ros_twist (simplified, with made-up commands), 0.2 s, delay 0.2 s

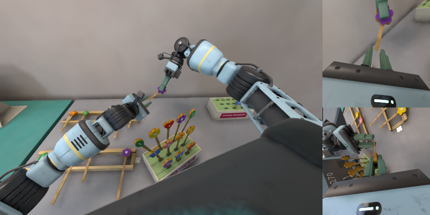R 547 -208 244, -26 61 -75, 70 -41 -58, 10. L 541 -126 194, 66 -66 -36, -71 -38 -60, 21. Base. Head -21 43. Camera 98 -30 574, 68 -26 -69, -36 -93 0

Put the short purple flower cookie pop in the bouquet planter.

right_twist: {linear: {x: -0.008, y: -0.081, z: 0.003}, angular: {x: -0.14, y: 0.01, z: 0.04}}
right_gripper: {position: 0.010}
left_twist: {linear: {x: -0.030, y: 0.057, z: 0.005}, angular: {x: -0.02, y: 0.06, z: 0.09}}
left_gripper: {position: 0.032}
cmd_vel: {linear: {x: 0.000, y: 0.000}, angular: {z: 0.00}}
head: {pan: 0.00, tilt: 0.00}
